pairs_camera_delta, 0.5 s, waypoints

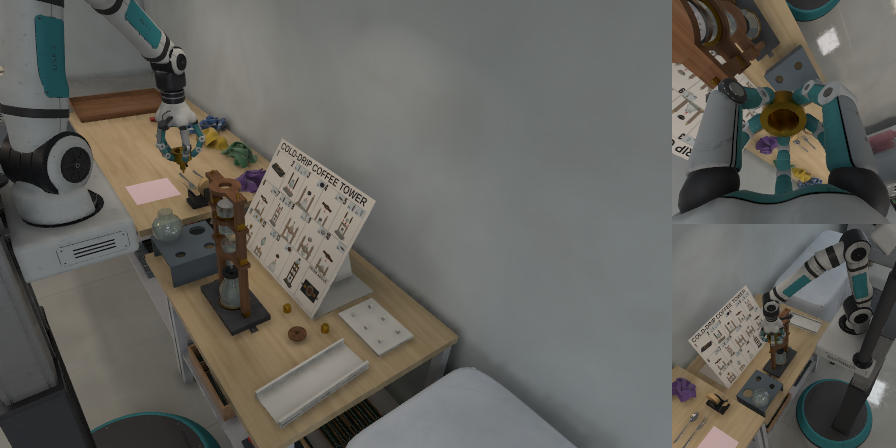R -434 -199 1259, -6 84 54, -59 -47 66, 47, tips 0 -32 146, 29 -9 146, 18 25 146, -19 25 146, -30 -10 146. Base. Camera 1012, 6 -84 -54

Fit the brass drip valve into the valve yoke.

position x=+131 y=+16 z=-93 rotation rx=-0.3 ry=+0.1 rz=-0.2 grip=-15 thumb thumb_x=+0 thumb_y=+20 thumb_z=-10 index index_x=-27 index_y=+8 index_z=-15 middle middle_x=-18 middle_y=-22 middle_z=-15 ring ring_x=+18 ring_y=-24 ring_z=-17 little little_x=+28 little_y=+7 little_z=-15 | base forward=+0 left=+0 turn_left=+0.0
